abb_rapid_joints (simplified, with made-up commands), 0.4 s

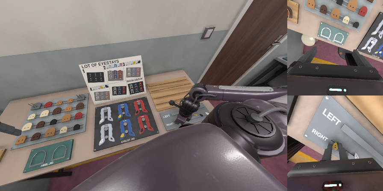R joints 85 108 -120 135 -63 -23 -95, 210 -369 20, 0 0 -100, 44 -90 0, 20. L joints -22 131 22 107 -71 34 129, 446 361 274, 0 0 -100, 0 -100 0, 110. Torso joints 798. Base. Head -31 53. Camera 117 -39 633, 52 -32 -80, -52 -85 0
T_ROB_R: MoveAbsJ [85.1,108.1,-120.2,135.1,-62.6,-22.9,-95.2], v10, fine, tool0;
T_ROB_R: g_MoveTo 20.0;
T_ROB_L: MoveAbsJ [-22.1,131.3,21.6,107.2,-70.9,33.9,129.0], v10, fine, tool0;
T_ROB_L: g_MoveTo 110.0;
Set_torso [797.6];
Set_base [0.0,0.0,0.0];
Set_head [-31.4,52.7];

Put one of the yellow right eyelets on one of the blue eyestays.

T_ROB_R: MoveAbsJ [85.0,108.1,-120.1,135.0,-62.8,-22.7,-95.2], v10, fine, tool0;
T_ROB_R: g_MoveTo 14.0;
Set_base [0.2,0.1,0.0];
